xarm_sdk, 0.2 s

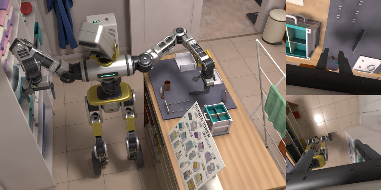R 322 -336 457, 0 0 -100, 0 -100 0, 110. L 176 588 180, 0 11 -99, -100 -1 0, 26. Base. Camera 1408 -45 1547, -67 13 -73, 19 98 -1
right.set_servo_cartesian([322.3, -335.8, 457.5, 180.0, 0.0, 0.1])
right.set_gripper_position(850)
left.set_servo_cartesian([175.9, 587.8, 180.3, 180.0, 6.2, -89.5])
left.set_gripper_position(205)
base.move(0.0, 0.0, 0.0)

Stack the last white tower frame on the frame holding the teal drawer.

right.set_servo_cartesian([322.1, -335.8, 457.4, 180.0, 0.0, 0.1])
left.set_servo_cartesian([137.9, 598.9, 175.4, 180.0, 10.6, -90.1])
base.move(-0.1, 0.0, 0.0)
